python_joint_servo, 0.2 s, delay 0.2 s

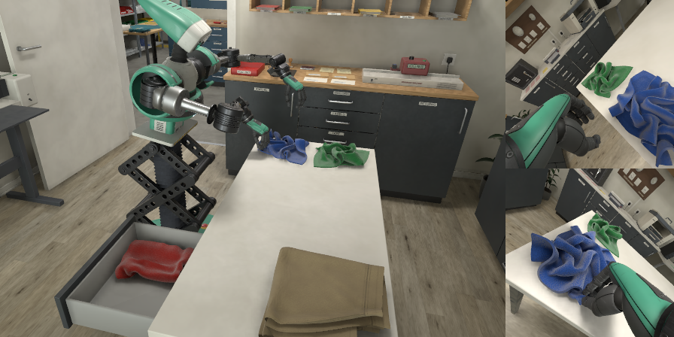R joints 88 6 -102 110 37 -91 105, 391 118 809, 3 0 -100, 100 7 3, 1, tips 15 37 125, 20 53 126, 3 54 126, -13 47 122, -28 49 109. L joints 84 83 -68 119 78 -62 22, 502 301 960, 0 0 -100, -96 28 0, 30, tips 15 -24 125, 21 -69 125, 4 -69 125, -12 -70 122, -28 -72 109. Torso joints 207. Base. Camera 740 -1414 1520, -22 86 -47, 97 26 2
right.servo_j([1.542, 0.104, -1.786, 1.919, 0.643, -1.590, 1.834])
right.gripper.move(0.001)
right.move_thumb(0.015, 0.037, 0.125)
right.move_index(0.020, 0.053, 0.126)
right.move_middle(0.003, 0.054, 0.126)
right.move_ring(-0.013, 0.047, 0.122)
right.move_little(-0.028, 0.049, 0.109)
left.servo_j([1.464, 1.448, -1.178, 2.069, 1.366, -1.080, 0.381])
left.gripper.move(0.030)
left.move_thumb(0.015, -0.024, 0.125)
left.move_index(0.021, -0.069, 0.125)
left.move_middle(0.004, -0.069, 0.125)
left.move_ring(-0.012, -0.070, 0.122)
left.move_little(-0.028, -0.072, 0.109)
torso.move(0.207)
base.move(0.000, 0.000, 0.000)

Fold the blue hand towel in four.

right.servo_j([1.564, 0.160, -1.768, 1.979, 0.656, -1.584, 1.801])
right.gripper.move(0.000)
right.move_thumb(0.019, 0.072, 0.108)
right.move_index(0.019, 0.030, 0.116)
right.move_middle(0.005, 0.042, 0.120)
right.move_ring(-0.013, 0.048, 0.122)
right.move_little(-0.027, 0.049, 0.109)
left.servo_j([1.411, 1.555, -1.201, 2.243, 1.259, -1.045, 0.575])
left.move_thumb(0.015, -0.024, 0.124)
left.move_middle(0.004, -0.068, 0.125)
